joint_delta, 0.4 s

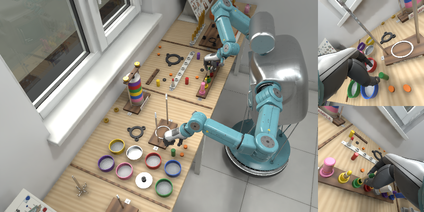R joints 143 12 -98 129 93 -99 142, 426 -57 110, 1 0 -100, 86 -50 1, 3, tips 15 33 124, 16 58 125, 6 45 63. L joints 142 84 -112 102 77 -67 30, 571 483 100, 0 0 -100, -98 -17 0, 24, tips 15 -19 124, 15 -74 125, 6 -44 74. Torso joints 109. Base. Camera 467 1139 1177, 15 -63 -76, -98 -17 -5

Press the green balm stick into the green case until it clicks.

R490495489506487505512497t501514496i502486495m500499501 L500500500501500500501501t500500500m500500499 B500500500
